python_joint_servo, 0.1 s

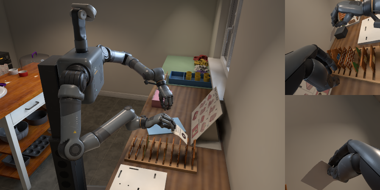R joints -2 36 -40 128 109 65 -92, 538 -157 263, 88 -19 -44, 41 -17 90, 0, tips 17 42 123, 24 54 124, 6 56 124, -13 54 121. L joints 36 66 -50 126 65 -44 4, 510 85 241, 6 -11 -99, -51 85 -13, 16, tips 16 -31 124, 25 -63 124, 6 -63 125, -13 -40 67. Torso joints 841. Base. Camera 409 -1089 891, -3 90 -44, 100 4 2
right.servo_j([-0.028, 0.636, -0.700, 2.231, 1.897, 1.134, -1.602])
right.gripper.move(0.000)
right.move_thumb(0.017, 0.042, 0.123)
right.move_index(0.024, 0.054, 0.124)
right.move_middle(0.006, 0.056, 0.124)
right.move_ring(-0.013, 0.054, 0.121)
left.servo_j([0.627, 1.156, -0.879, 2.195, 1.140, -0.765, 0.077])
left.gripper.move(0.016)
left.move_thumb(0.016, -0.031, 0.124)
left.move_index(0.025, -0.063, 0.124)
left.move_middle(0.006, -0.063, 0.125)
left.move_ring(-0.013, -0.040, 0.067)
torso.move(0.841)
base.move(0.000, 0.000, 0.000)

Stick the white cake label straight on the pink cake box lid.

right.servo_j([-0.028, 0.634, -0.702, 2.230, 1.895, 1.135, -1.603])
right.move_thumb(0.019, 0.051, 0.119)
right.move_index(0.023, 0.046, 0.121)
right.move_middle(0.006, 0.053, 0.123)
left.servo_j([0.625, 1.157, -0.879, 2.196, 1.140, -0.764, 0.077])
left.move_index(0.025, -0.063, 0.125)
base.move(0.000, 0.000, 0.088)
